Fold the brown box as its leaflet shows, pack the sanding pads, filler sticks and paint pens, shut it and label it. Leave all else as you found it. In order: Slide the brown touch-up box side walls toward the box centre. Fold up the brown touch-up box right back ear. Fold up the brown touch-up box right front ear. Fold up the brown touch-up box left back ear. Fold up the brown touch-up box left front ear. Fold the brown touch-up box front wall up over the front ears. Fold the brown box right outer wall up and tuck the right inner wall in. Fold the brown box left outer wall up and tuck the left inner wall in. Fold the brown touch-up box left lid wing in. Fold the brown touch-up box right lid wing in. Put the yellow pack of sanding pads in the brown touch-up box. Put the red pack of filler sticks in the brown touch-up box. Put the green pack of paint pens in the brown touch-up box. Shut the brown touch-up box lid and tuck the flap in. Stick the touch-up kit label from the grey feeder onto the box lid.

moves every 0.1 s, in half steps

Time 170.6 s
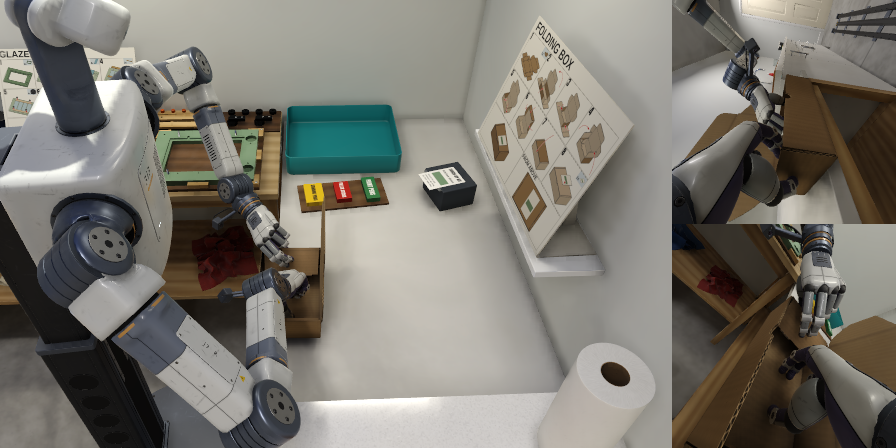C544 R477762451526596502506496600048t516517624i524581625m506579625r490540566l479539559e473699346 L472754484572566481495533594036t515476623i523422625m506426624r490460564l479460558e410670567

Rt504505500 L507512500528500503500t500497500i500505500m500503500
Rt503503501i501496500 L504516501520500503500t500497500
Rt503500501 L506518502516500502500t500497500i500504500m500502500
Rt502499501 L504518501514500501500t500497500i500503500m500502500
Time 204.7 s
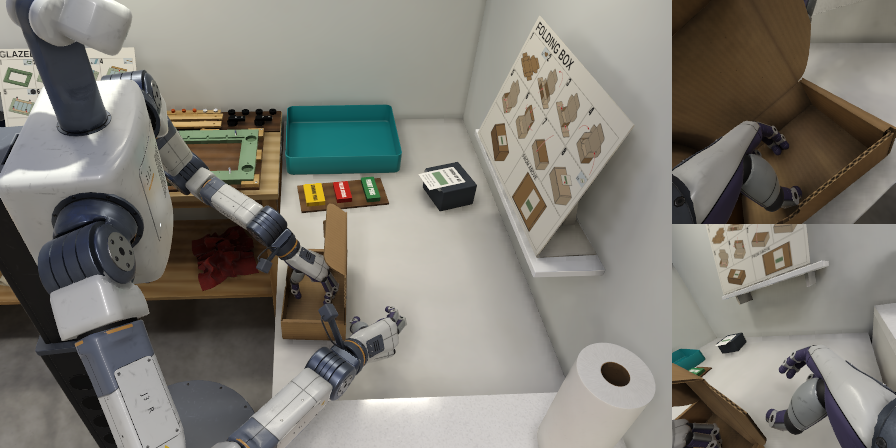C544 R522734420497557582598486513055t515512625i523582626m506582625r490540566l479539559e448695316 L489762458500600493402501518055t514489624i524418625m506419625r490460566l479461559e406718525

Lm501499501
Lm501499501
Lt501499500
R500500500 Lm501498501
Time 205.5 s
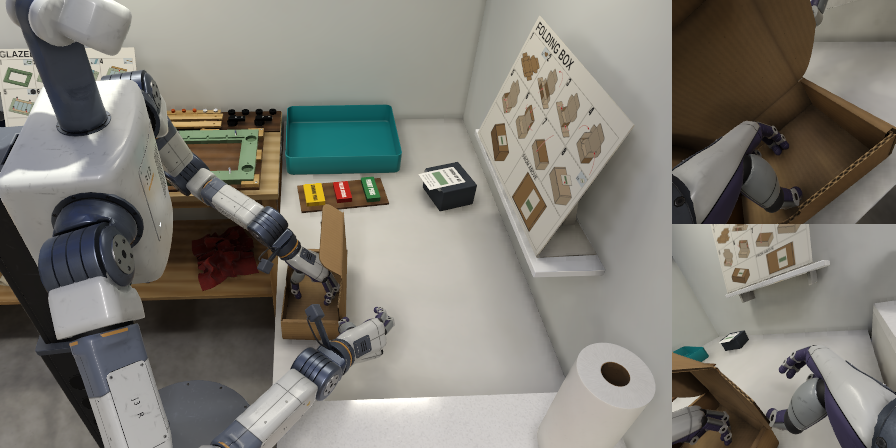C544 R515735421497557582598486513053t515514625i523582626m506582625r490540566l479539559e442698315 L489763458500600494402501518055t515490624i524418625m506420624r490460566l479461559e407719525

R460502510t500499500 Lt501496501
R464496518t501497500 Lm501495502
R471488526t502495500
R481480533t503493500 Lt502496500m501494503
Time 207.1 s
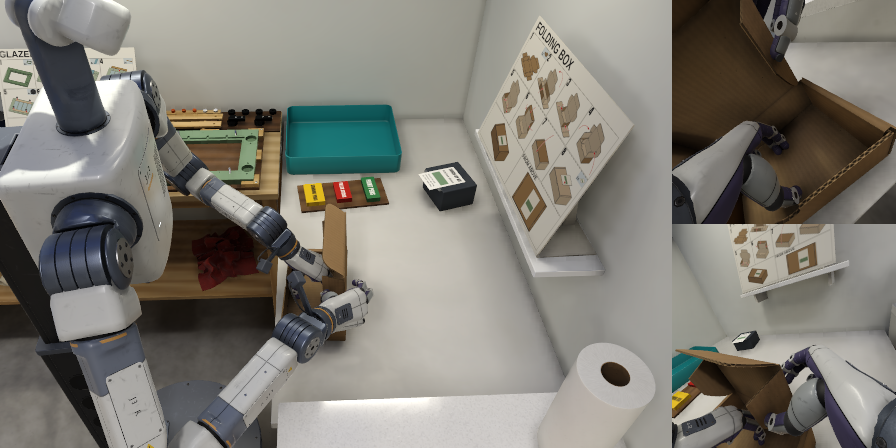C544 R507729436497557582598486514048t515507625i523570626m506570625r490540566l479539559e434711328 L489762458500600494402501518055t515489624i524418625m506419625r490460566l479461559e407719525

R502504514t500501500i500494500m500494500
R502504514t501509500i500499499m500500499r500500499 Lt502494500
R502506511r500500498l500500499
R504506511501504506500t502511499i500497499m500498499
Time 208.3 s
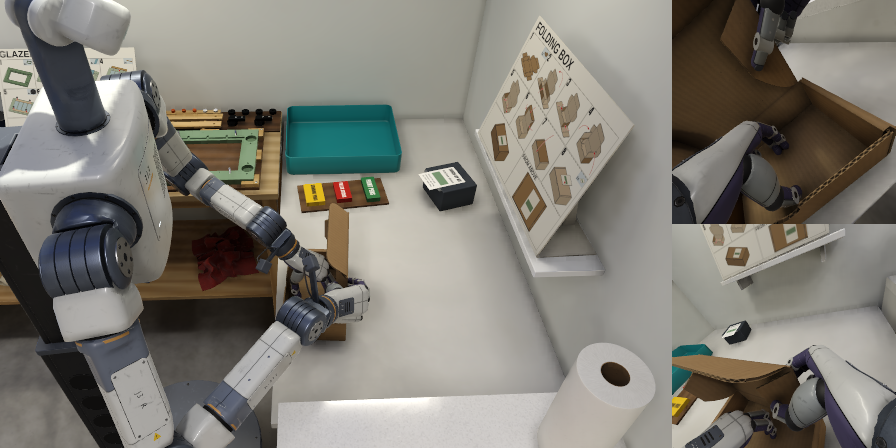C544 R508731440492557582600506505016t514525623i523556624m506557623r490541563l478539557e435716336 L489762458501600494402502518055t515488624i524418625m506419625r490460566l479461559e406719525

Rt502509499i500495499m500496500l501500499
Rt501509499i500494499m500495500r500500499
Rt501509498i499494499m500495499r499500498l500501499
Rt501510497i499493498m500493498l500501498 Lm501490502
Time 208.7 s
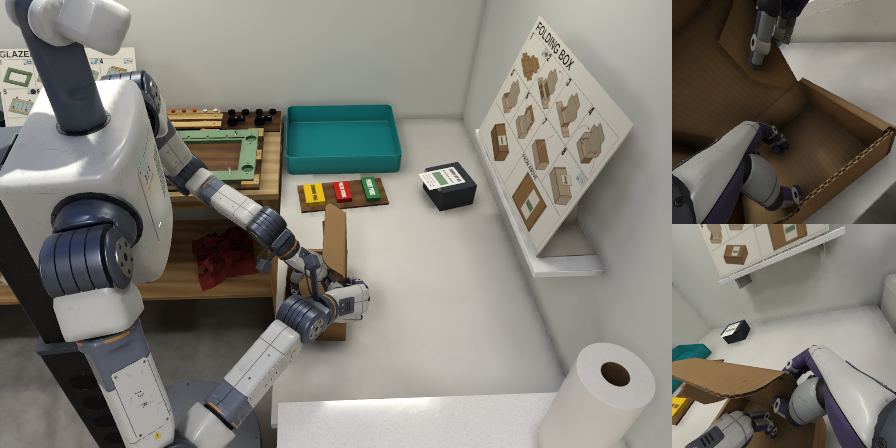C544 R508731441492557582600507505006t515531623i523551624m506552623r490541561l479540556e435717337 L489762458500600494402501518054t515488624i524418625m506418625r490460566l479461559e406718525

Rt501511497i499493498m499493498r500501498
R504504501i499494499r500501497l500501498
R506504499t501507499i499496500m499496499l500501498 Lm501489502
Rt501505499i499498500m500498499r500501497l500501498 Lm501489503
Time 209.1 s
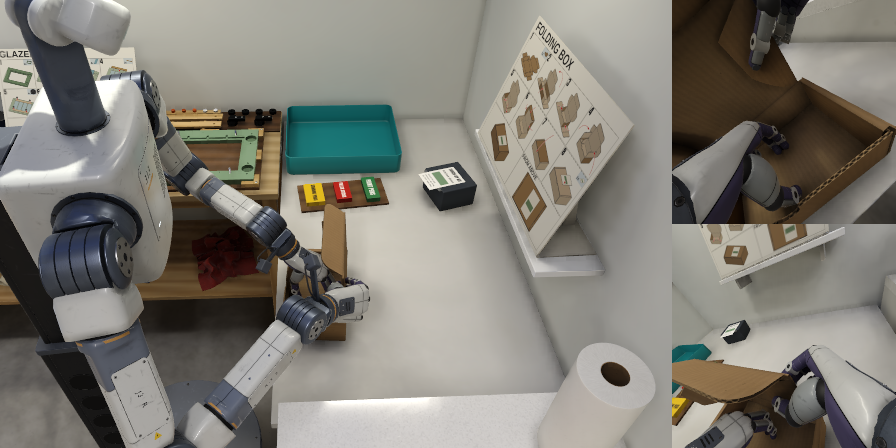C544 R508731440492557582600507505005t515531623i523550625m505551624r490542559l478541553e435717337 L489762458500600494402501518054t515488624i524418625m506418625r490460566l479461559e407718525

Rt500504499l500500498
Rt500503500i500499500m500499500
Rt500501500i501500500l501500500
Rr500500502l501500501 L504502501500500500500
Rm500499500r500499502l501499502
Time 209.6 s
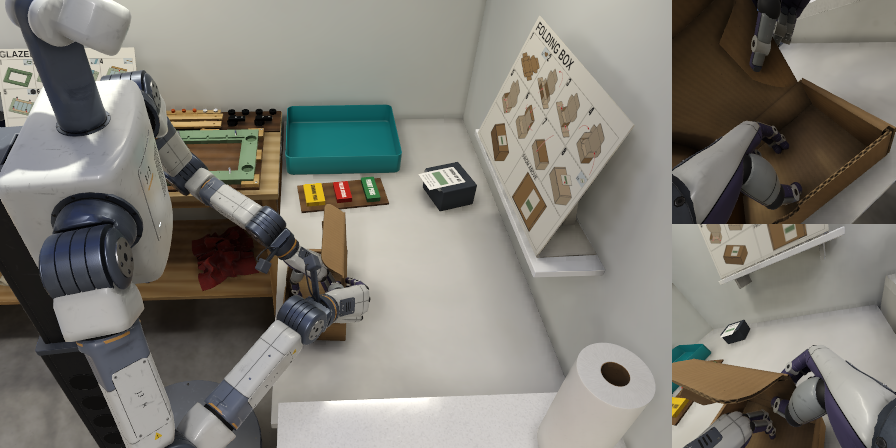C544 R509731440492557582600507505007t515529624i524550625m506551624r490542558l479541552e435717337 L489762458501600494402502518053t517484624i524418625m507412627r490460566l479461559e406719525

Rt499504500i500498500m500497500r500499502 Lt500501500
Lt498504500m500496500
Lt498505500m500497500
L502500501500500500500m500499500
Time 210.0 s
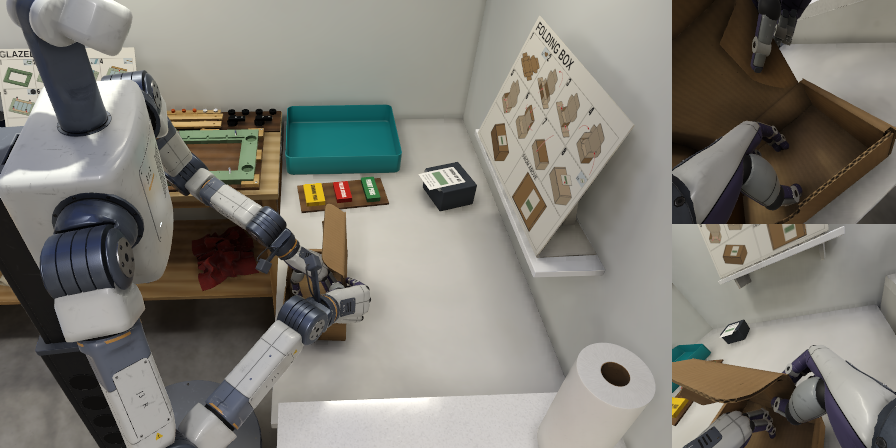C544 R509731440492557581600507505006t515529625i524550626m506550625r490541559l479540553e435717337 L489762458501600494402503518057t516487624i524418625m507412627r490460566l479461559e406719525

Lm500500499
Lm500502499
Lm500505499
Lm500505499
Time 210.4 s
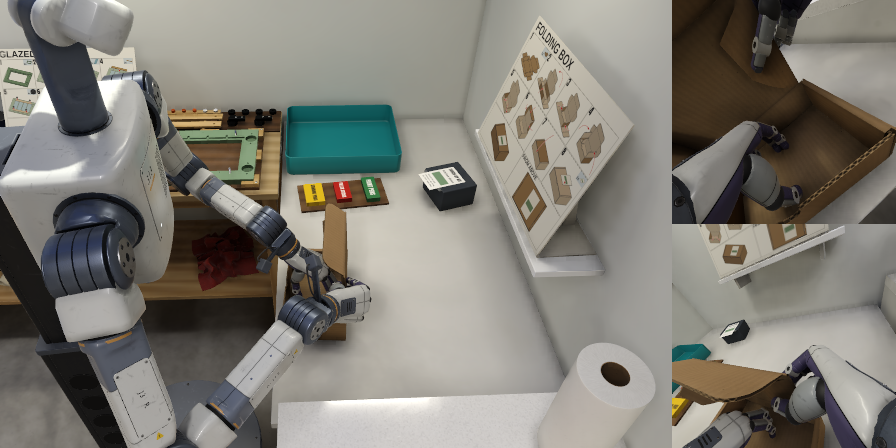C544 R509731440492557582600507505006t515529625i524550626m506550625r490541559l479540553e435717337 L489762458502600494402503518057t515488624i524418625m507414626r490460566l479461559e406719525

R499502502t499503499m500498499 Lt500508500i500492500m500497499
R493502502t500501500i500499500m500499500
R486502502t500498500i500502500m500502500
R483502503t500496500i501507501m500504500
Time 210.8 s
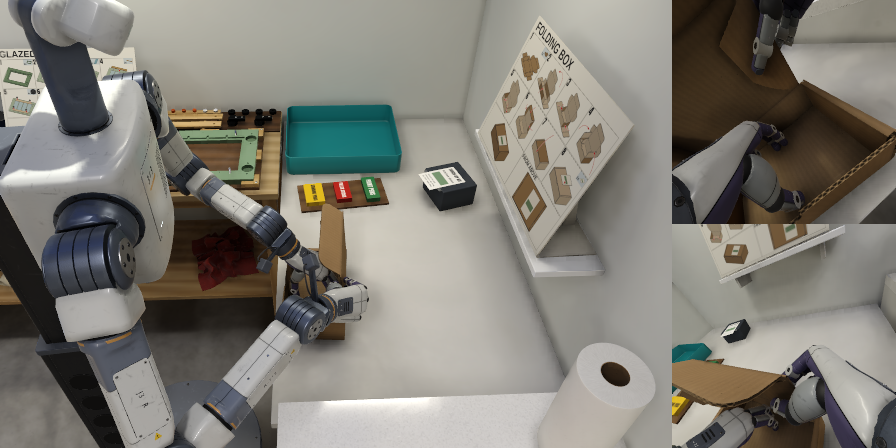C544 R507731441492557582600507505009t515527625i524550626m506552625r490541559l479540553e434717337 L489762458501600494402502518069t515496625i524411625m507411625r490460566l479461559e406718525

R483498493t500493500i500511500m500512500r500500501l500500501
R485490474t500482499i500528498m500525500r500499503l500499503
R485482457t501469498i498542494m499538498r500498503l500499504
R485478449t501474498i498530497m500525499r500498503l500499504
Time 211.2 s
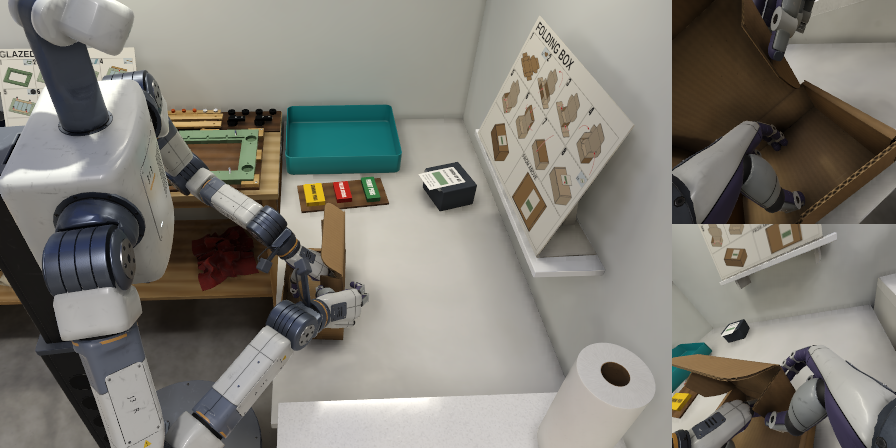C544 R504729435492558581600507505068t515502625i524586624m506585625r490540562l478539557e431715332 L489762458501600494402503518070t515496624i524410625m507411625r490460566l479461559e406718525

R485480449t501491499i499512500m500511499r500500502l500500502
R487480450t500506500i501498502r500500502l500500502
R487480450t500510501i501496502m501499501r500500502
R485480449
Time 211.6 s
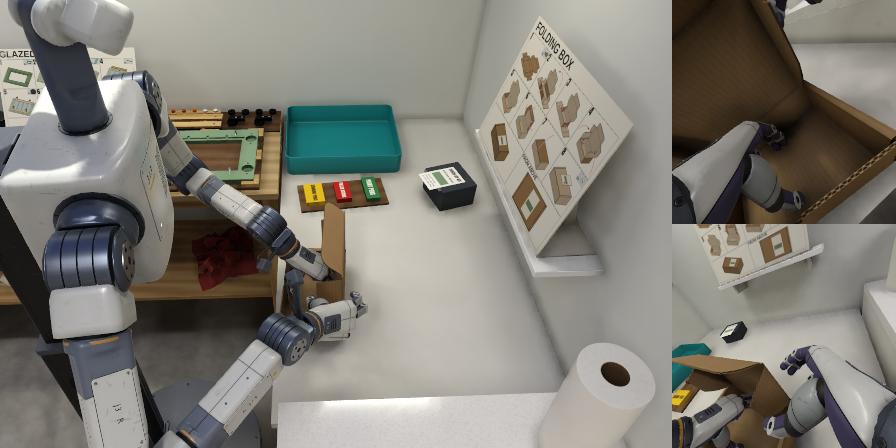C544 R501725424492558581600507505070t515504624i524588625m506589625r490539565l478539559e428708321 L489762458501600494402503518070t515496624i524410625m507411625r490460566l479461559e406718525

R488482456r500501501
R492490477r500501501
L498496499500500503500
L497486500498500506500
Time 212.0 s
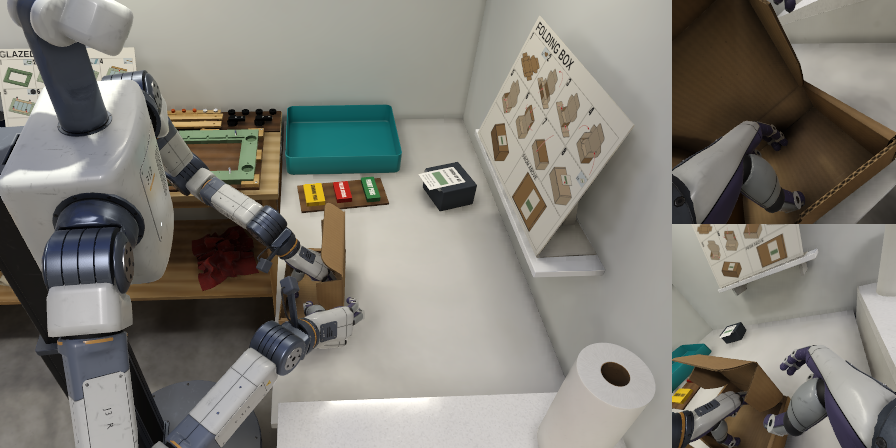C544 R499723420492557581600507505068t515506625i524588625m507588626r490540566l478539559e426703315 L489761458500600494402501518070t515496624i524410625m507411625r490460566l479461559e406718525

L498462499501496506500
R500500500 L501420498506488505500
L496396502511482506500
L480404517510482510500
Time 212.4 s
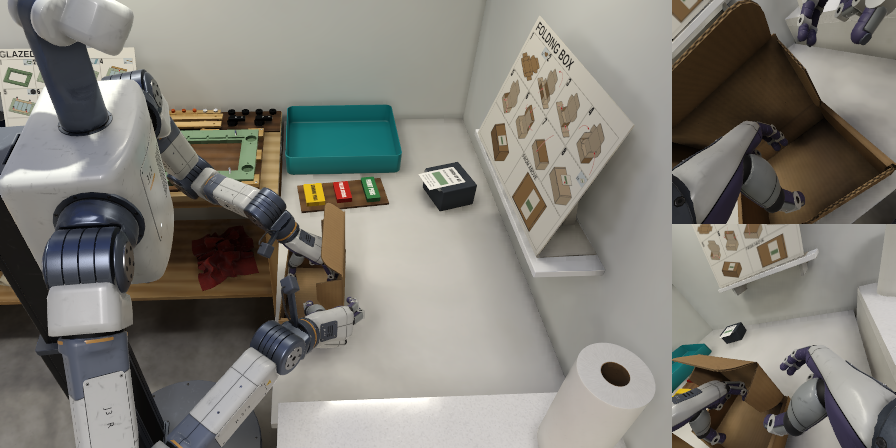C544 R499723420492557582600507505068t515506625i524588625m507588626r490540566l478539559e426703315 L488745459497600498400497509070t515496624i524410625m507411625r490460566l479461559e411719522

L457432535508486516500
L434460558506494522500
L432484582503498520500
L460500605e444450593
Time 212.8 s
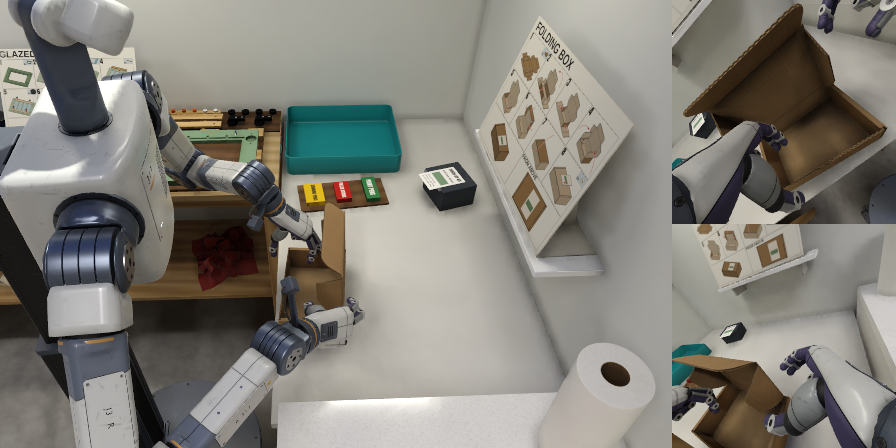C544 R499723420492557582600507505068t515506625i524588625m507588626r490540566l478539559e426703315 L476738472485599500401485504070t515496624i524410625m507411625r490460566l479461559e408717528

L487506622e438432604
L502508628500500500500
L506508626500500497500
L509508626501498496500
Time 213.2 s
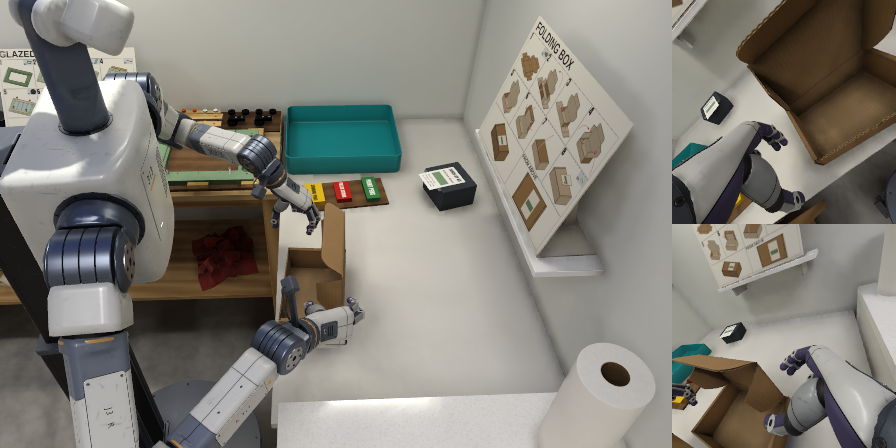C544 R499723420492557582600507505068t515506625i524588625m507588626r490540566l478539559e426703315 L476739499485599500401486504070t515496624i524410625m507411625r490460566l479461559e395701549

L511508623500494493500
L520510621502490491500
L524512622502488491500
L526514623500486490500
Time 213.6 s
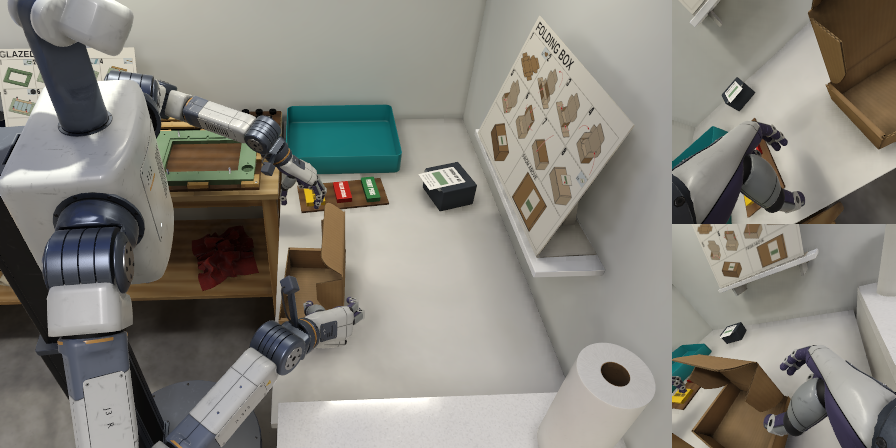C544 R499723420492557582600507505068t515506625i524588625m507588626r490540566l478539559e426703315 L481741525491600500400491497070t515496624i524410625m507411625r490460566l479461559e387685559

L524514622500486490500
L524512622503488490500
L523518614503488490500
L521534600502490491500
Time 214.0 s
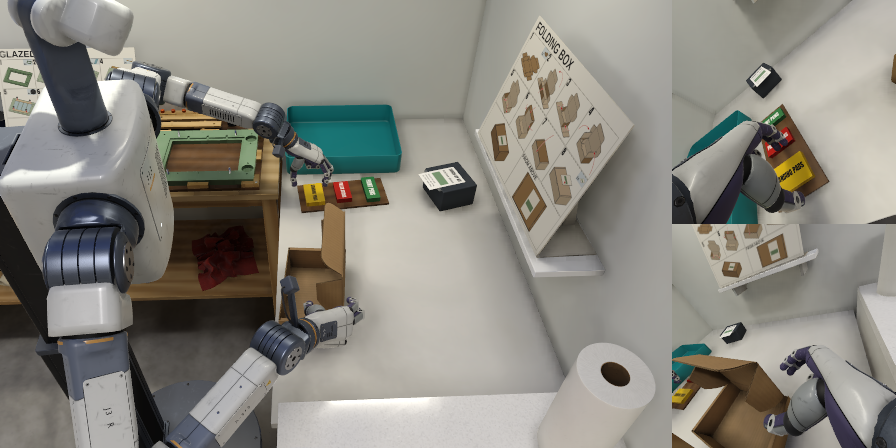C544 R499723420492557582600507505068t515506625i524588625m507588626r490540566l478539559e426703315 L486745549498600500401498488070t515496624i524410625m507411625r490460566l479461559e384676563

L515542571501492496500
L508528536
hold
L498500499
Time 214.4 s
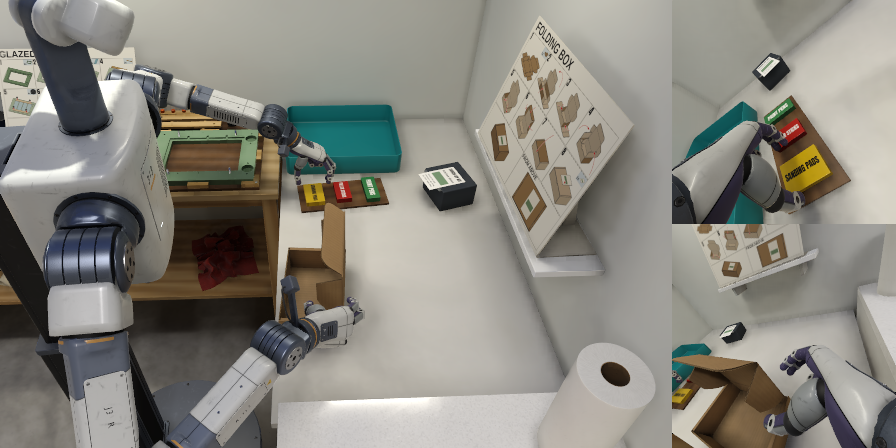C544 R499723420492557581600507505068t515506625i524588625m507588626r490540566l478539559e426703315 L488749556500600500401500485070t515496624i524410625m507411625r490460566l479461559e385678562

hold
hold
hold
R497498500
hold
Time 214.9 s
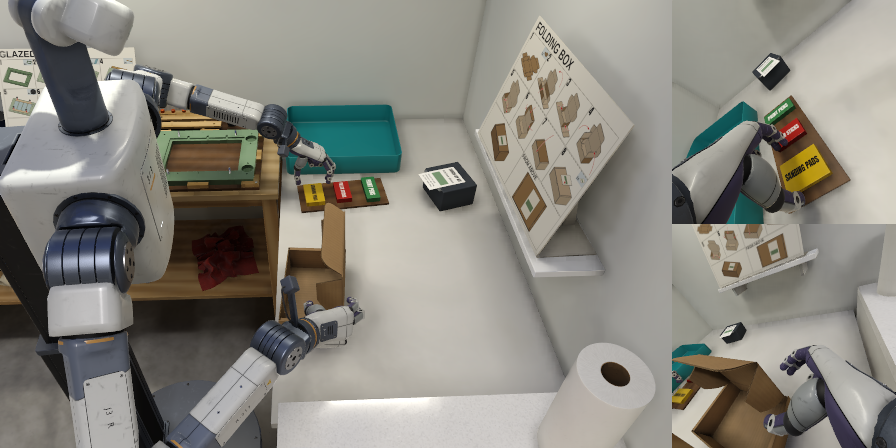C544 R499723420492557581600507505068t515506625i524588625m507588626r490540566l478539559e426703315 L488749556500600500401500485070t515496624i524410625m507411625r490460566l479461559e385678562

hold
hold
L501518498
L502534497
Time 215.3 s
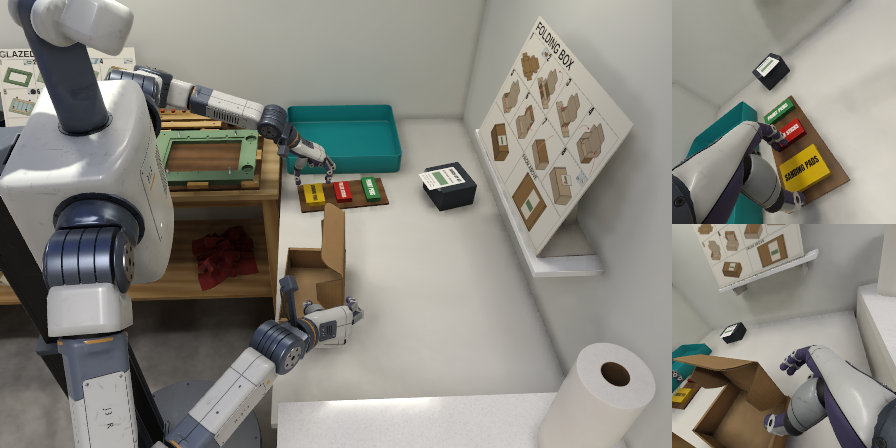C544 R499722420492557581600507505068t515506625i524588625m507588626r490540566l478539559e425703315 L488751556500600500401500485070t515496624i524410625m507411625r490460566l479461559e385679562

L501540498
L501534498
L500532500
L500530500
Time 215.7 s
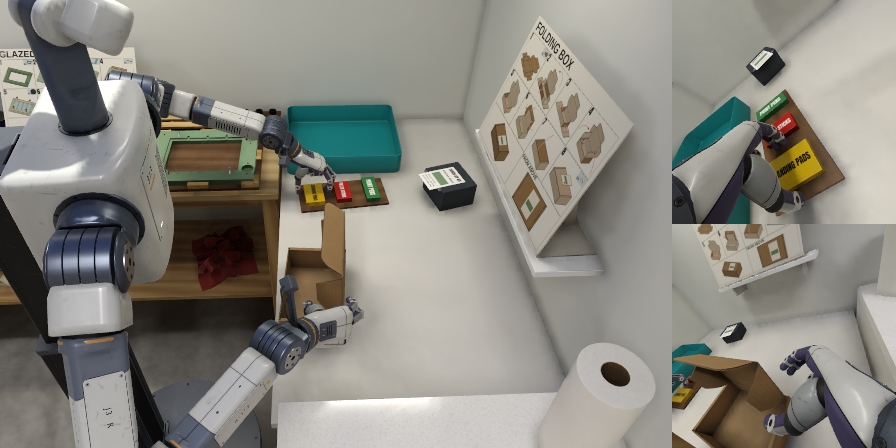C544 R499723420492557581600507505068t515506625i524588625m507588626r490540566l478539559e425703315 L488758556500600500401500485070t515496624i524410625m507411625r490460566l479461559e386684559

L500520500
hold
hold
hold
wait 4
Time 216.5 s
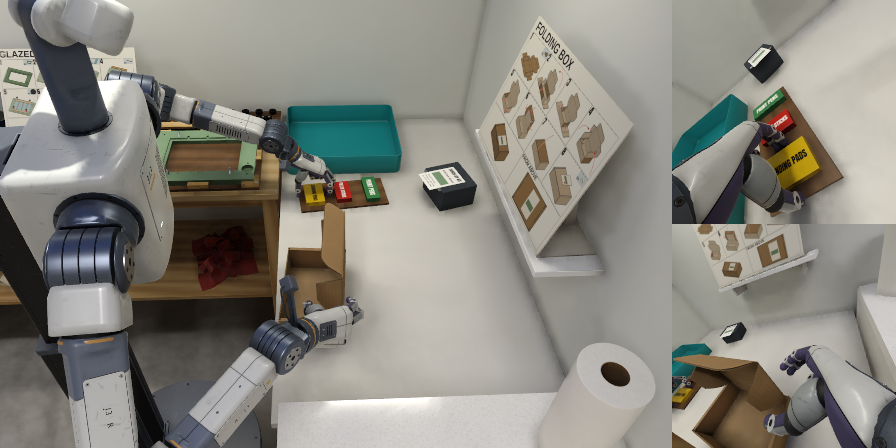C544 R499723420492557581600507505068t515506625i524588625m507588626r490540566l478539559e425703315 L488761556500600500401500485070t515496624i524410625m507411625r490460566l479461559e386686558

Lt500488500i500512500m499512500
hold
Lt500489500i500512500m500512500
Lt500502500i500501500m501500500
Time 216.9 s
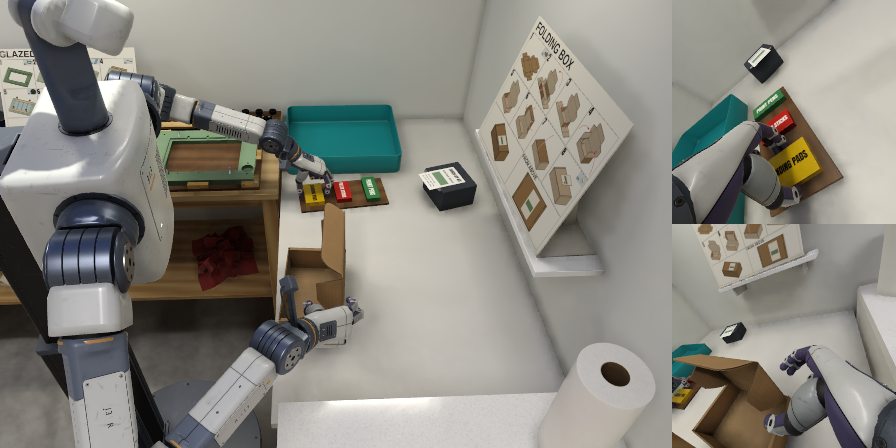C544 R499723420492557581600507505068t515506625i524588625m507588626r490540566l478539559e425703315 L488761556500600500401500485051t515488625i524421625m506421625r490460566l479461559e386686558

Lt500497500i500501500m500501500
Lt500491499i500502500m500502499r500500498l500500498
Lt500487499i500504500m499505499r500500497l501500497
Lt500489499r500500497
Lt501488499i499508499m500508499r500500497l501499497
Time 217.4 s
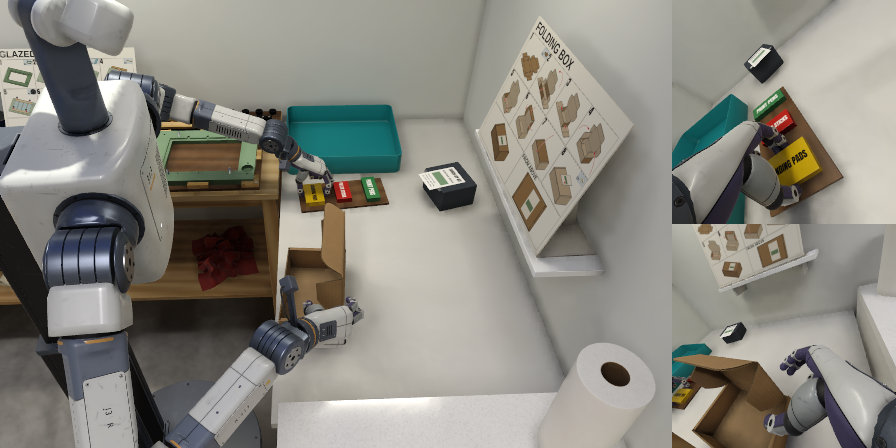C544 R499722420492557581600507505068t515506625i524588625m507588626r490540566l478539559e425703315 L488761556500600500401500485050t515486625i524421626m506421625r490460563l479461557e386686558

Lr500500497
Lr500500497l500500498
Li500506499r500500497l500500498
L500492500
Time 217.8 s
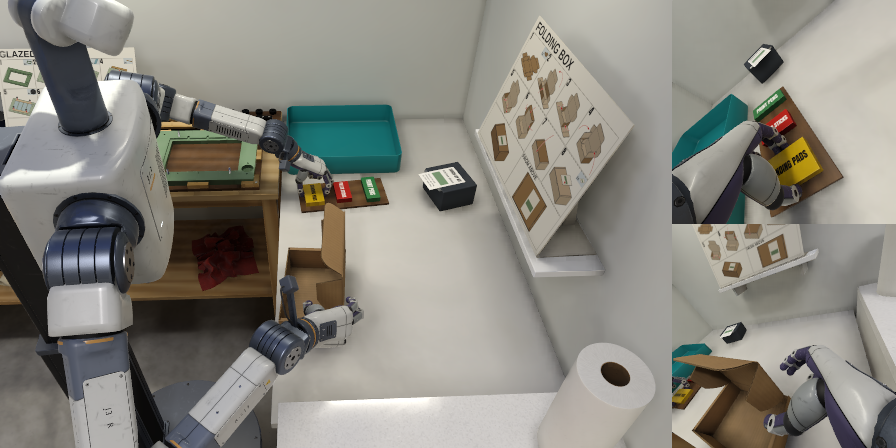C544 R499723420492557581600507505068t515506625i524588625m507588626r490540566l478539559e425703315 L488761556500600500401500485049t516487625i524422625m506422625r490460559l479460554e386686558

L500478500r500499497l500499498
L498448499
L498412496
L494410468499502502500m499506499r499499499l500499499
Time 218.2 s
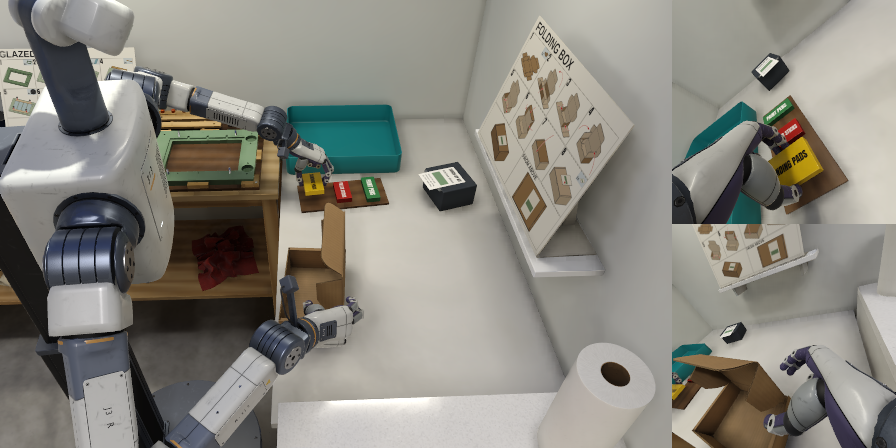C544 R499723420492557582600507505068t515506625i524588625m507588626r490540566l478539559e425703315 L488750556500600500401500485050t516487625i524422625m507422625r490459557l479459552e385679562

L483446423498508506500
L473478388498512509500
L471488377500514510500r500498499
L473488378500514510500
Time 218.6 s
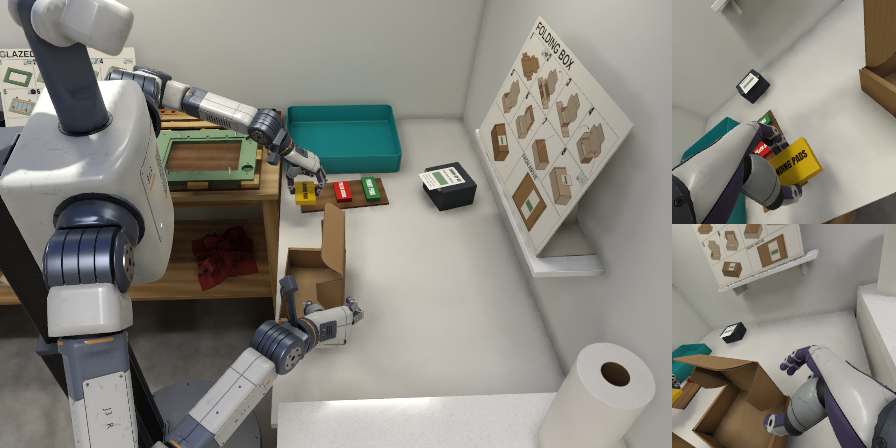C544 R499723420492557581600507505068t515506625i524588625m507588626r490540566l478539559e425703315 L482742532494600500400494494050t516487625i524422625m506422626r490457556l478458551e384679562

L473488378499514512500
L473488378497514510500
L475488379498514509500
L479488377500510507500
